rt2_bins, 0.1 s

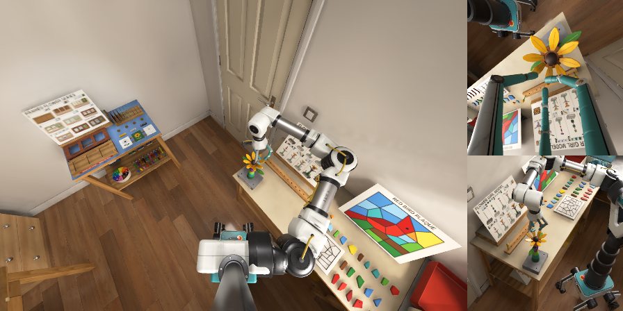R 495 -157 328, -9 -17 -98, 92 -40 -1, 23, tips 0 -24 199, 4 3 196, -21 12 199. Base. Camera 52 -7 1154, 49 1 -87, 2 -100 0

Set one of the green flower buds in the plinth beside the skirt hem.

0 146 118 124 121 120 111 222 128 128 128 128 128 128 128 128 128 128 128 128
